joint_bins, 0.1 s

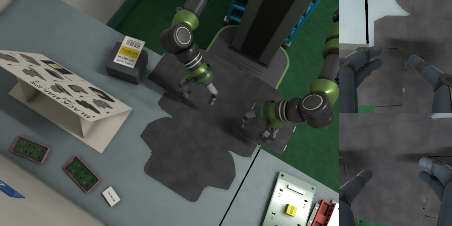R joints -5 10 82 55 -79 85, 567 -56 878, 21 25 -94, 4 -97 -25, 72, tips 0 -45 146, 12 44 147, -12 44 147. L joints 3 9 85 46 -85 79, 574 158 870, 26 -9 -96, -4 -100 8, 40, tips 0 29 145, 12 -28 147, -12 -28 147. Torso joints 715. Base. Camera 944 43 1812, -28 -16 -95, -52 85 1

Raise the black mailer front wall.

128 128 128 128 128 128 147 128 128 128 128 128 128 128 128 128 128 128 128 128 128 128 81 128 128 128 128 128 128 128 128 128 128 123 131 128
